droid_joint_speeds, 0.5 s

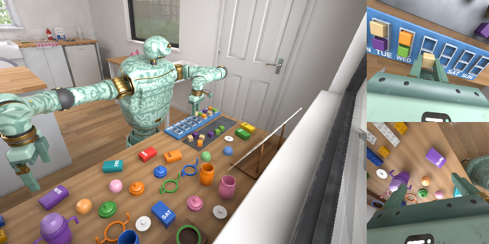R joints 147 78 -113 49 -148 138 -145, 416 -709 983, 1 1 -100, -87 49 0, 110. L joints 112 34 -88 127 132 -111 133, 410 101 883, 1 0 -100, 6 -100 0, 27. Torso joints 179. Base. Camera 991 -730 1411, -54 66 -51, 76 65 4

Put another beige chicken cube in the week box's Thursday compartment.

[0.00, 0.00, 0.00, 0.00, 0.00, 0.00, 0.00, 0.00, -0.04, 0.03, 0.02, 0.07, -0.01, -0.02, -0.09, 0.81, 0.000, 0.000, 0.000, 0.000]
